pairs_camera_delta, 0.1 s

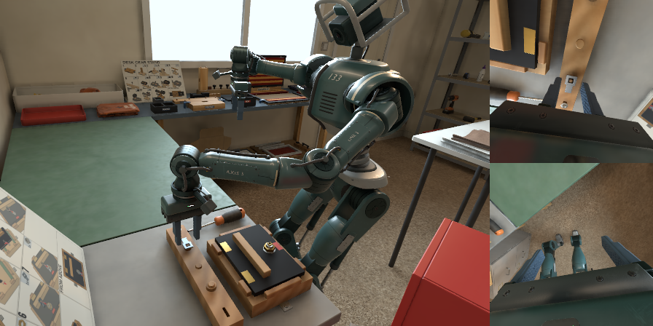R -30 -196 1161, -7 90 43, -19 -43 88, 110. L -144 185 757, -7 90 43, -85 17 -49, 38. Base. Camera 1376, 7 -90 -43

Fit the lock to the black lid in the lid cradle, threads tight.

R: position x=+0 y=+0 z=+0 | L: position x=-1 y=+9 z=+4 | base forward=+0 left=+0 turn_left=+0.0
